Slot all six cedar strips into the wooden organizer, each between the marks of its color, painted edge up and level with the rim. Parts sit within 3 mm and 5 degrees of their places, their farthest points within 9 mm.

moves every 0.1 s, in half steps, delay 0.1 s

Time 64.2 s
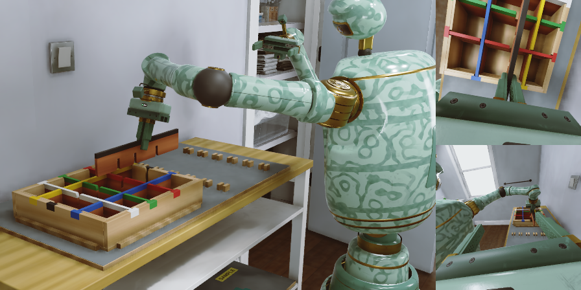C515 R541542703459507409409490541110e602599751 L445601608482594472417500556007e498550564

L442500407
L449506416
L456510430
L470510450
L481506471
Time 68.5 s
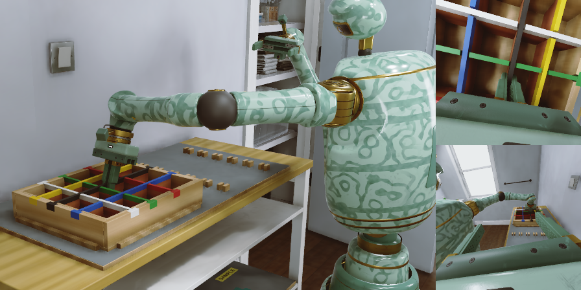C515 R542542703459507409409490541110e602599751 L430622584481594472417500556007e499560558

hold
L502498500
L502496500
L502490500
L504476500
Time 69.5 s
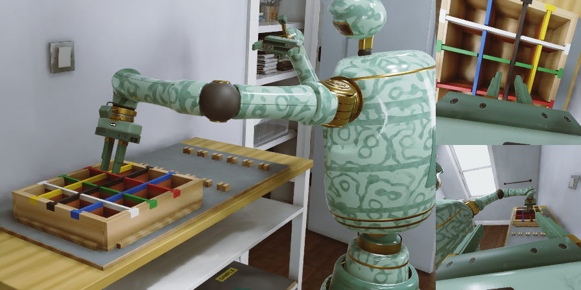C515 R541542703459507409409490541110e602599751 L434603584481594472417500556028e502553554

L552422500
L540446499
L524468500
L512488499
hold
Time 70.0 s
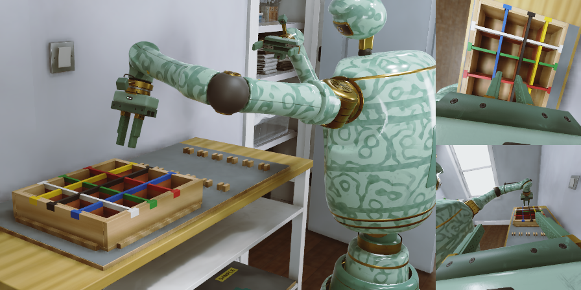C515 R541542703459507409409490541110e602599751 L443591584481594472417500556028e505549550

hold
hold
hold
hold
hold
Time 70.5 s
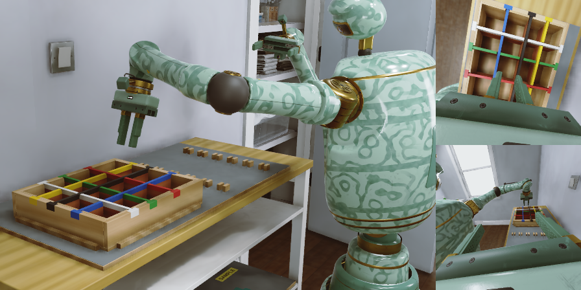C515 R541542703459507409409490541110e602599751 L443591584481594472417500556028e505549550

hold
hold
hold
hold
hold
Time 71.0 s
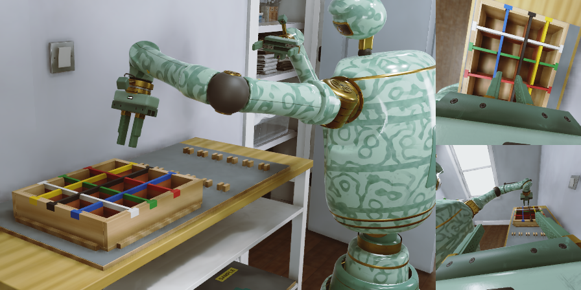C515 R541542703459507409409490541110e602599751 L443591584481594472417500556028e505549550

done
